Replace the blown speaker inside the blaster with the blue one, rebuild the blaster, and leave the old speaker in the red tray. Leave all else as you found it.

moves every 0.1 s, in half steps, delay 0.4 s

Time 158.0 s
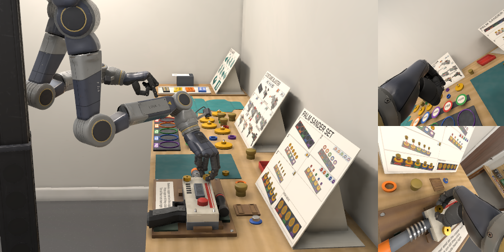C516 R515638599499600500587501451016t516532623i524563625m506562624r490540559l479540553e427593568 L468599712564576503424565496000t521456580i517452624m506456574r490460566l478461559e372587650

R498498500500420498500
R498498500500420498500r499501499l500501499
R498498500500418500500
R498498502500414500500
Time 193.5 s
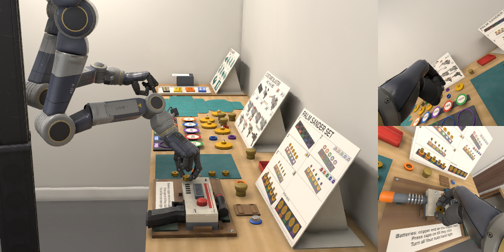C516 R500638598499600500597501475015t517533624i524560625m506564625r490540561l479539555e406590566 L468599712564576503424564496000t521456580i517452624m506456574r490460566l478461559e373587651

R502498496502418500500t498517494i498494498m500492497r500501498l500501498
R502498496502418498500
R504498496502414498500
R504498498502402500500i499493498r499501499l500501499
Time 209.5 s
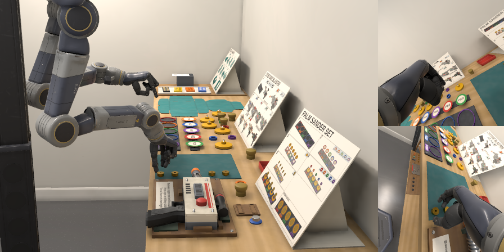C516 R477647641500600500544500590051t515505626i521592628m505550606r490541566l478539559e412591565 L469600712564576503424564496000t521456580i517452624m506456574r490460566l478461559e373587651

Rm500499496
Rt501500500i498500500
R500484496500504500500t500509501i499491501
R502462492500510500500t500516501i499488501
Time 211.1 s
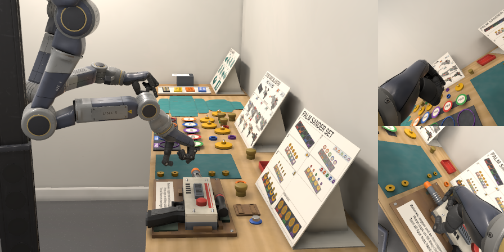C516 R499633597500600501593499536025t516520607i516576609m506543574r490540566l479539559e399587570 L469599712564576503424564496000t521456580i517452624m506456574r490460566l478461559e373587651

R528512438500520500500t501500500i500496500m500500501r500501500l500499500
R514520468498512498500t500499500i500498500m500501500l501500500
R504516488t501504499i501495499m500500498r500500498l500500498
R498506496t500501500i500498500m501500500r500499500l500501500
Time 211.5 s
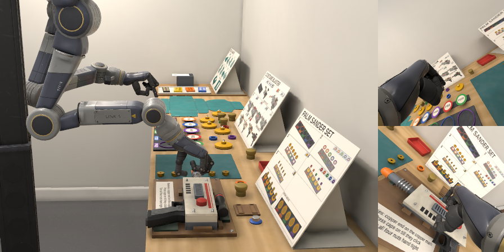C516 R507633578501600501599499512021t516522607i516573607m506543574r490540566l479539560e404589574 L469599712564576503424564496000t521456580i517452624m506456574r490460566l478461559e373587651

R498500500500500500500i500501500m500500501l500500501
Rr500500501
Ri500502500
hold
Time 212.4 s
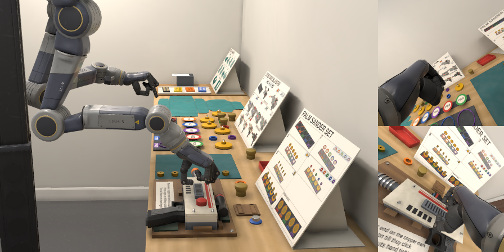C516 R510637574501600500600499506020t517523607i517571607m506544575r490540566l479539560e406590574 L469600712564576503424564496000t521456580i517452624m506456574r490460566l478461559e373587651

R498522498500502500500
R498520498
R498512500
hold
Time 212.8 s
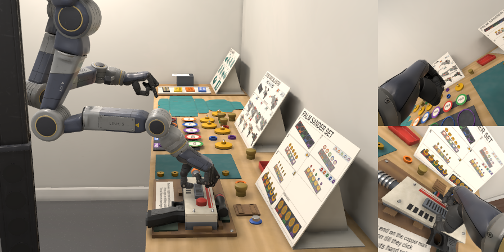C516 R509640573501600500600499505020t517523607i517571607m506544575r490540566l479539560e405590574 L469599712564576503424564496000t521456580i517452624m506456574r490460566l478461559e373587651

hold
Rt501504500i500496500
Rt501512500i501489500
Ri501489501
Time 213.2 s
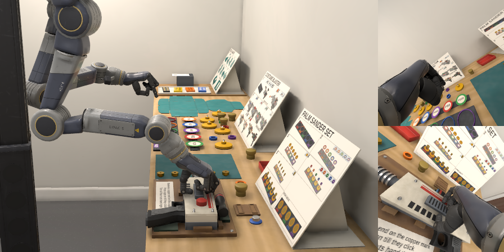C516 R509644573501600500600499504020t517523606i517571607m506544575r490540566l479539560e405590574 L469599712564576503424564496000t521456580i517452624m506456574r490460566l478461559e373587651

Ri501490500
Rt500500498i500498498m500500499l500500499
Rt501504496i502493495m500500497r500500497l500500497
R498504498500500500500t501508494i502490493l501500497
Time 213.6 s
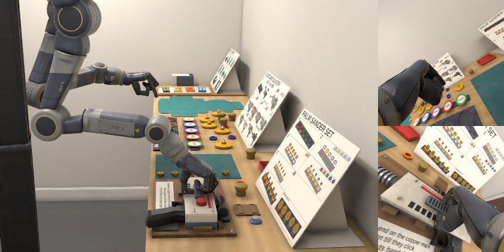C516 R509643573501600500600499504011t517528608i517565609m506544575r490540566l479539560e405590574 L469599712564576503424564496000t521456580i517452624m506456574r490460566l478461559e373587651

R498496500t501509496i502491495m500500497r500500497
R498490500t501511496i502488495m500500497r500500497l501501497
R500482500m500500497
R500478500m500500497r500500497
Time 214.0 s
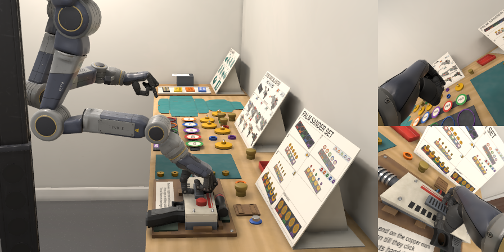C516 R509644573501600500600499504012t517528606i518565607m506544572r490540564l479539558e405590574 L469600712564577503424564496000t521456580i517452624m506456574r490460566l478461559e373587651

R500476500m500500497r500500497l500500498
R498476500
R498482500m500500497r500501497l500500498
hold
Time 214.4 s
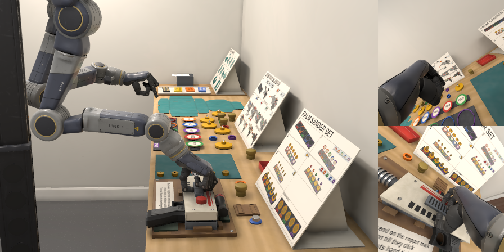C516 R509641573501600500600499504011t517528607i518565608m506544568r490540560l479540555e405590574 L469599712564576503424564496000t521456580i517452624m506456574r490460566l478461559e373587651

Rm500500497l500501498
hold
Rm500501498r499501499
hold
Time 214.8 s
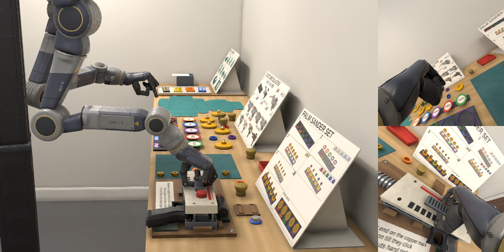C516 R509638573501600500600499504011t517528607i518565608m506544565r491541557l479540553e405590574 L469599712564576503424564496000t521456580i517452624m506456574r490460566l478461559e373587651

hold
R500484498r500502499l500501500
R500468502
R498460522500494500500
R494462550500486500500
R494474584500478500500
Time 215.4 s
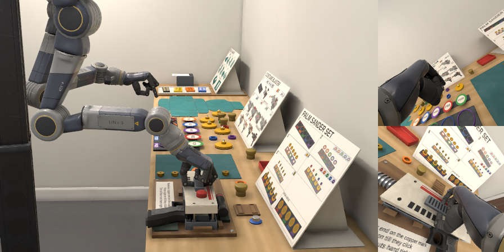C516 R509637573502600500600498504012t518528607i518565608m506545563r490542556l478541551e405590574 L469599712564576503424564496000t521456580i517452624m506456574r490460566l478461559e373587651

R494490610500470500500
R492498622500464500500
R492498624500458500500
R492498624502456500500
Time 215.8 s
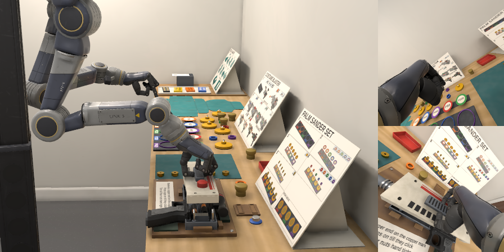C516 R509630584502600500599498514012t518528607i518565608m506545563r490543556l478542551e406590572 L469599712564576503424564496000t521456580i517452624m506456574r490460566l478461559e373587651

R492498624502454502500
R492498624502450502500
R492498622502448500500
R492498622502450500500
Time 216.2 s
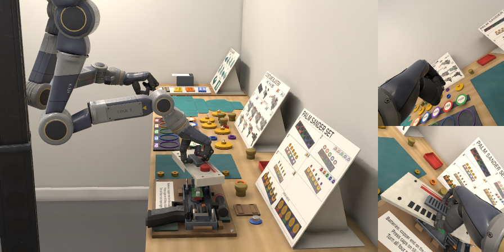C516 R508629608502600500592499539012t518528607i518565608m506545563r490543556l478542551e414592569 L469600712564576503424564496000t521456580i517452624m506456574r490460566l478461559e373587651

R492498624502450500500
R492498624502450500500
R494498622502452500500e606478534
R494506620502456500500
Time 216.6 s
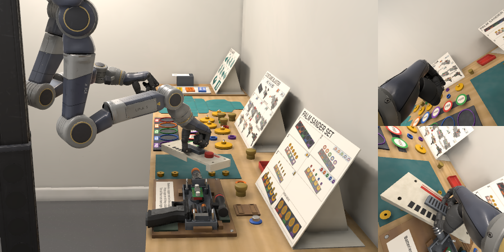C516 R506630635500600500571500570012t518528607i518565608m506545563r490543556l478542551e431593570 L469600712564577503424564496000t521456580i517452624m506456574r490460566l478461559e373587651

R494522616502460500500
R492546602502464500500
R496566582502468500500
R498572548502478500500
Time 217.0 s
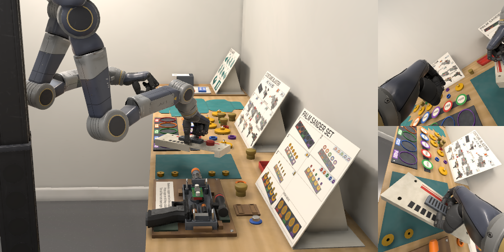C516 R505631665500600500537500593012t518528607i518565608m506545563r490543556l478542551e453589578 L469600713564577503424564496000t521456580i517452624m506456574r490460566l478461559e372587650

R500562518504486500500
R500546502
R500530496
R498512496
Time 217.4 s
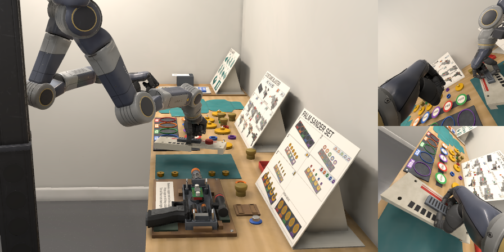C516 R504642683499600499516501599012t518528607i518565608m506545563r490543556l478542551e465580592 L469600713564577503424564496000t521456580i517452624m506456574r490460566l478461559e372586650

R498502498500500500500t500509496i501491496
Rt500503499i500497499
R500500498t500499500i500501500
Rt500498500i500502500
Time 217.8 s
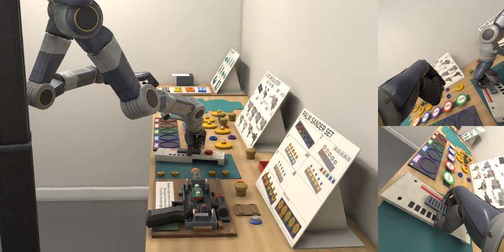C516 R504652684499600501511500599012t518528607i518565608m506545563r490543556l478542551e465579594 L469599713564576503424564496000t521456580i517452624m506456574r490460566l478461559e372586650

Rt500496500i500504500
Rt500495500i500504500
Rt499494501i499507500m500499505r500498504l501498502
Rt499496500i499506500m500499506l500499503
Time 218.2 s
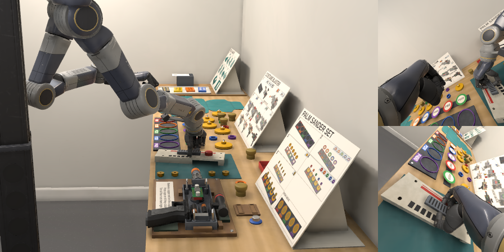C516 R504652684499600500511500599013t518527607i518566608m506545563r490543556l478542551e465579595 L469600713564576503424564496000t521456580i517452624m506456574r490460566l478461559e372587650

Ri499506500m500500507r500498507l501498505
Rt499499499i499503500m500500506r500500504l500499503
Rm500500505r500500503l501498503
Rt500503499i500498499r500499504l500499504
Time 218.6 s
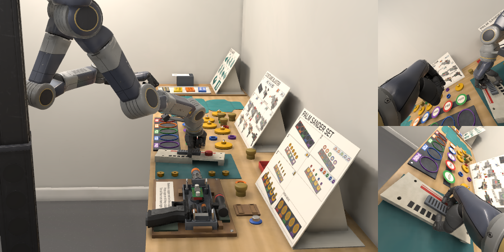C516 R504652684499600500511500599022t517521607i517572608m506544567r490541559l478541553e465579595 L469600713564576503424564496000t521456580i517452624m506456574r490460566l478461559e372587650

Rt501508498i501493498m500500499r500499501l501500501
Rt501512498i502489497m500500497r500500498l500501498
Rt501511497i502490497r500500497l501501497
R498496498t499495501i499504502m500500503r500500502l500500502
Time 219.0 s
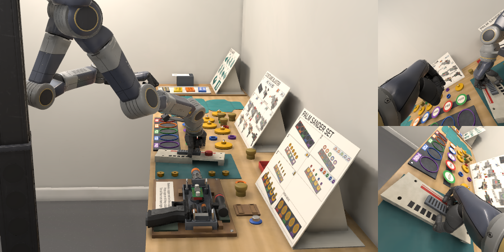C516 R504652684499600500511500599022t516522606i517573607m506544573r490540564l479539558e465579595 L469600713564576503424564496000t521456580i517452624m506456574r490460566l478461559e372587650

R498488500t499492502i498506503r500499503l500499503
R498480500t499494501i499501502r500500503
R498474498t501503499i501493498m500500499r500501500l500501500
R500470494500504500500t501511497i502487495m500500497r500500497l501501498
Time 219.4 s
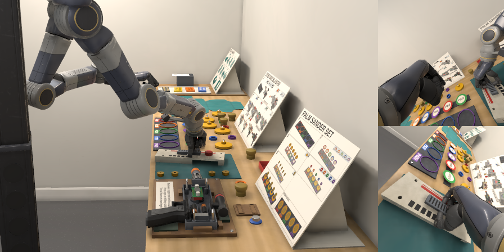C516 R504652684499600500511500599012t517528605i518567606m506544571r490540562l479539556e465579594 L469600713564576503424564496000t521456580i517452624m506456574r490460566l478461559e372587650

R500452480500510500500t501504500i501495500m500500501r500500501l500500501
R500438458502518500500t501502501i500499502m500500502
R502448424502528498500t500499502
R502468396500534500500t500501501 L498498494
